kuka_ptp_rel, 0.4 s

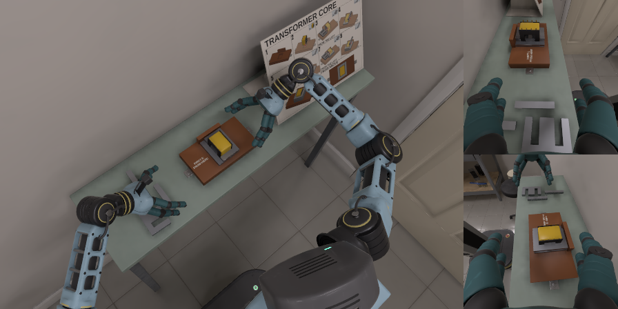R joints 44 63 -29 89 -63 89 -157, 493 -274 138, 7 76 -64, 100 -8 0, 112, tips 19 -66 131, 19 67 131, -19 66 131, -19 -66 131. L joints 55 37 -53 97 -81 69 -135, 490 15 89, -2 -76 -64, -100 1 1, 112, tips 19 66 131, 19 -66 131, -19 -66 131, -19 66 131. Torso joints 594. Base. Camera 141 153 1075, 29 -32 -90, -64 -77 7

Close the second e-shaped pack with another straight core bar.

R: PTP_REL {A1 0.01, A2 0.06, A3 -0.04, A4 0.15, A5 -0.15, A6 -0.12, A7 0.18}
R: SET_index({index_x 0.0, index_y -1.1, index_z 0.0})
L: PTP_REL {A1 -1.04, A2 -1.61, A3 -0.79, A4 -2.96, A5 -0.30, A6 -0.88, A7 -2.79}
